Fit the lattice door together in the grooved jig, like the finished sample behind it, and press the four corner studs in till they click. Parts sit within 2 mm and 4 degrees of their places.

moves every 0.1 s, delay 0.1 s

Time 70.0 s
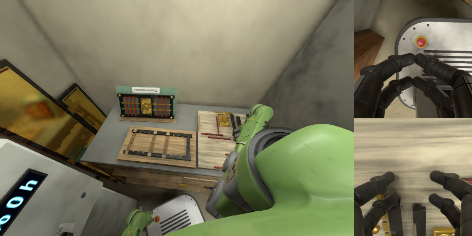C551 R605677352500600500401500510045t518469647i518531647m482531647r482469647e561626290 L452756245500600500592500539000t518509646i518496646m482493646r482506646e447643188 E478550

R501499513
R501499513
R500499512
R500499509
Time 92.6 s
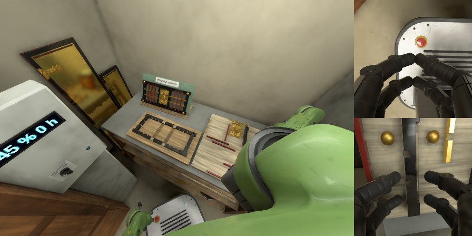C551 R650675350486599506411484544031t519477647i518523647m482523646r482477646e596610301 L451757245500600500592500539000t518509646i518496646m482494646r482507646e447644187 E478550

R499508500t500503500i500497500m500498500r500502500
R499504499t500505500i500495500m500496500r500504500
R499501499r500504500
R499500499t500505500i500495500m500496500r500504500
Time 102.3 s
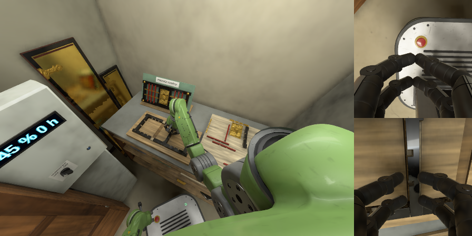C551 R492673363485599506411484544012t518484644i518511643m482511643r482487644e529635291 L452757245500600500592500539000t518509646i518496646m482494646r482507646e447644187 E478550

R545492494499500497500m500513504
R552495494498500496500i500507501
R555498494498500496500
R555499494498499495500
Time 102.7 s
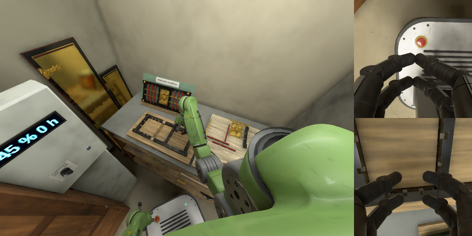C551 R511669361489599504411488544028t518478646i518522646m482522646r482478646e536632287 L452757245500600500592500539000t518509646i518496646m482494646r482507646e447644187 E478550

R556500493498500495500
R556499493498500495500
R556500493498500496500
R556500494498500495500
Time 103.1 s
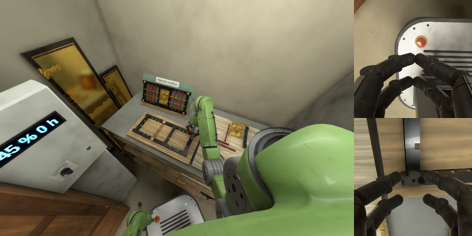C551 R531669359494600503410493544029t518478646i518522646m482522646r482477646e540631285 L452757245500600500592500539000t518509646i518496646m482494646r482507646e447644187 E478550

R556500494498500495500
R555500494498499495500
R556500494498499495500
R556500494498500495500
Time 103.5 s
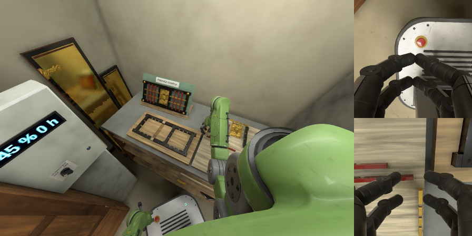C551 R557669356500600500410500543029t518478646i518522646m482522646r482477646e546628284 L452757245500600500592500539000t518509646i518496646m482494646r482507646e447644187 E478550

R556499494498500495500e513491505 Le500501500
R555499494498500495500
R555499493498500495500
R555500494499500495500
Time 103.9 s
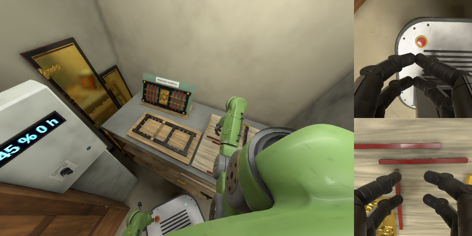C551 R580669354505600497410506543029t518478646i518522646m482522646r482477646e551625287 L452757245500600500592500539000t518509646i518496646m482494646r482507646e447644187 E478550

R556500494499500496500
R554499494499500496500
R551499494498500495500
R542499495
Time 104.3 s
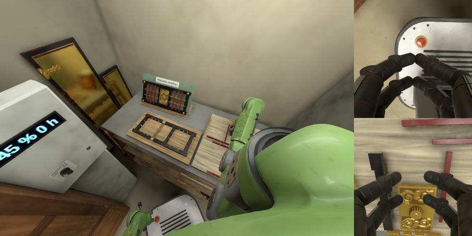C551 R600669352509599495410510543029t518478646i518522646m482522646r482477646e557624290 L452757245500600500592500539000t518509646i518496646m482494646r482507646e447644187 E478550

R530499497499500497500
R518499498
hold
hold
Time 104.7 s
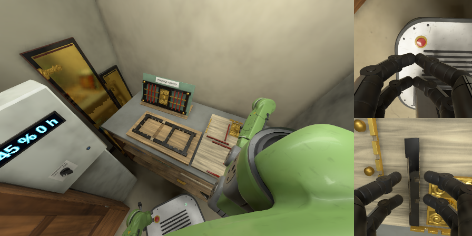C551 R615669351513599493411515543029t518478646i518522646m482522646r482477646e563622293 L452757245500600500592500539000t518509646i518496646m482494646r482507646e447644187 E478550

hold
hold
hold
R498499500
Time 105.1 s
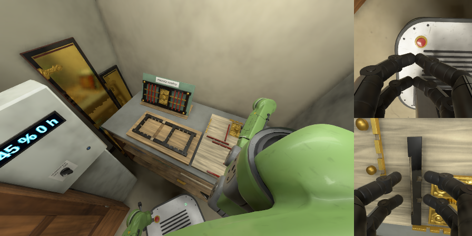C551 R615669351513599493411515543029t518478646i518522646m482522646r482477646e563623293 L452757245500600500592500539000t518509646i518496646m482494646r482507646e447644187 E478550

hold
hold
hold
R500502499
R500505499500499499500
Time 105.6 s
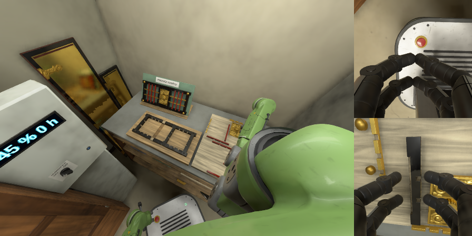C551 R614669351513599493411515543029t518478646i518522646m482522646r482477646e563623293 L452757245500600500592500539000t518509646i518496646m482494646r482507646e447644187 E478550

R500509498
R500513498
R500515499
R500515500
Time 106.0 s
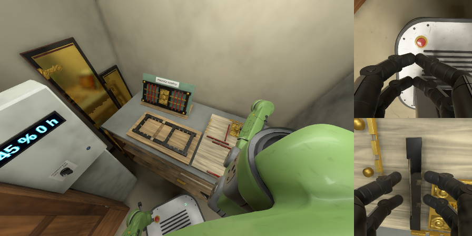C551 R615674350514599493410516542029t518478646i518522646m482522646r482477646e562625293 L452757245500600500592500539000t518509646i518496646m482494646r482507646e447644187 E478550

R499511500
R499508499t500502500i500498500m500498500r500502500
R499504499t500505500i500496500m500495500r500505500
R499502499
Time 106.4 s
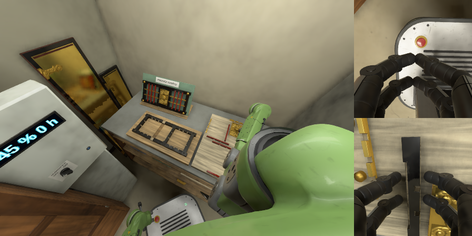C551 R614678351514599493411516542028t518478646i518522646m482522646r482477646e562627292 L452757245500600500592500539000t518509646i518496646m482494646r482507646e447644187 E478550

Rt500505500i500496500m500496500r500505500
Rt500505500i500496500m500495500r500505500
Rt500505500i500496500r500505500
Rt500505500i500496500m500495500r500505500
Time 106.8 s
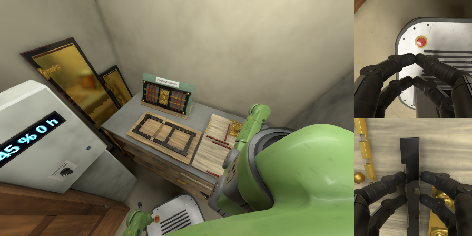C551 R614679351514599493410516542017t518484646i518518646m482517646r482483646e562627292 L452757245500600500592500539000t518509646i518496646m482494646r482507646e447644187 E478550

Rt500501500i500499500m500498500r500501500
Rt500511495i500484494m500483493r500516493
Rt500521488i500470484m500469482r500530483
Rt500526485i500463478m500462476r500537477
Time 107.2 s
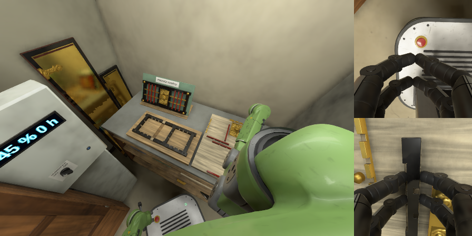C551 R614679351514599493410516542013t518487646i518515646m482514647r482486646e562627292 L452757245500600500592500539000t518509646i518496646m482494646r482507646e447644187 E478550

R500499499t500526485i500463477m500462476r500537477
R500495499t500526485r500538476
R499490499
R495483500
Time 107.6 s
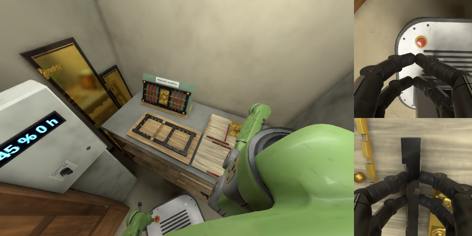C551 R614677350514599493411516542011t518488646i518514645m482514646r482486646e562627292 L452757245500600500592500539000t518509646i518496646m482494646r482507646e447644187 E478550

R489479500
R477480502501500501500
R464485503
R453491504500501502500
